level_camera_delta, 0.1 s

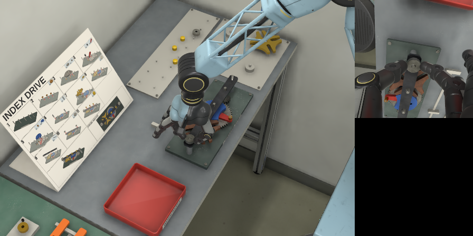R 40 1286 976, -1 100 1, -93 -1 37, 22, tips 0 -24 176, 30 98 175, 0 21 178, -30 96 176. Base. Camera 1371, 0 78 63, 100 0 0

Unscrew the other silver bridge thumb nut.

R500501500499454500485t500508498i500498501m500485495r500498501 B500500500
